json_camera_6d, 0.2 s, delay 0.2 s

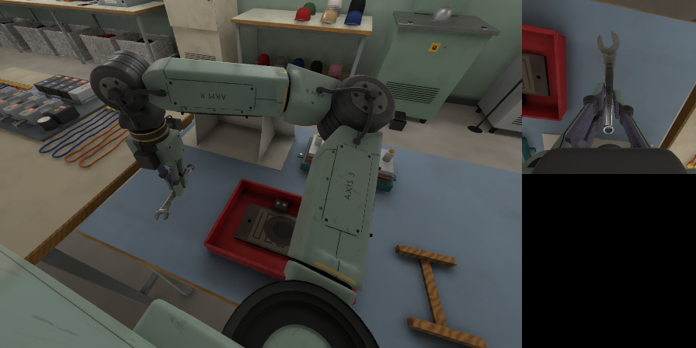R -206 24 483, -1 67 74, -98 -16 12, 13. Base. Head 24 48. Camera 1343, 0 -67 -74
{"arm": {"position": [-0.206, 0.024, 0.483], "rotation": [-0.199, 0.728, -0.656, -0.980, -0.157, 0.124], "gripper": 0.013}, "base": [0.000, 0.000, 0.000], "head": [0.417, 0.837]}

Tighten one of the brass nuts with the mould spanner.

{"arm": {"position": [-0.103, 0.004, 0.472], "rotation": [0.353, 0.697, -0.625, -0.936, 0.261, -0.238], "gripper": 0.000}, "base": [0.000, 0.000, 0.000], "head": [0.417, 0.837]}
